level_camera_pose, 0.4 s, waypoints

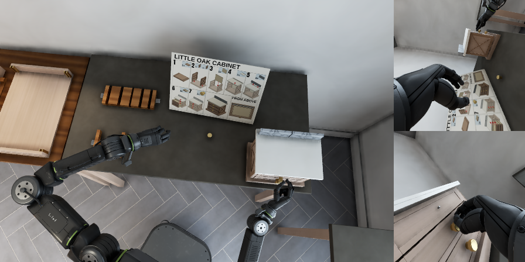R 360 1090 163, 10 -1 100, 96 -26 -10, 0, tips 20 45 96, 20 58 105, 6 58 105, -8 34 54, -18 33 48. L -126 966 330, 34 71 62, -93 35 11, 28, tips 13 -19 104, 20 -59 105, 5 -60 106, -8 -34 55, -18 -33 50. Base. Camera 2087, 1 94 33, 100 -1 0
R590772291510499600596474490000t500500500i500500500m500500500r500500500l500500500 L468741333534571562407535511028t500500500i500500500m500500500r500500500l500500500 B500500500

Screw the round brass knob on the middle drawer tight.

R589773291509500600596474491051t485449505i500502500m500502501r500500501l500500501 Lt500501500m500499500r500499500l501500499
